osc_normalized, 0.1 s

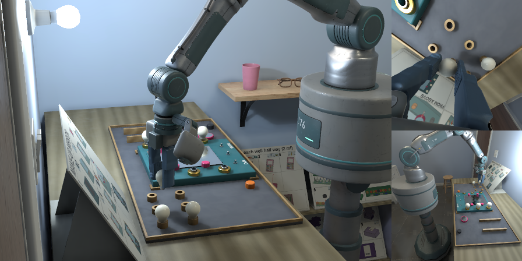R 655 207 91, 1 0 -100, -39 92 0, 33. Base. Camera 948 1399 663, -28 -90 -34, -96 29 1

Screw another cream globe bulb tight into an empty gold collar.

[-0.098, -0.080, 0.025, 0.002, -0.001, 0.317, 0.34, 0.000, 0.000, 0.000]
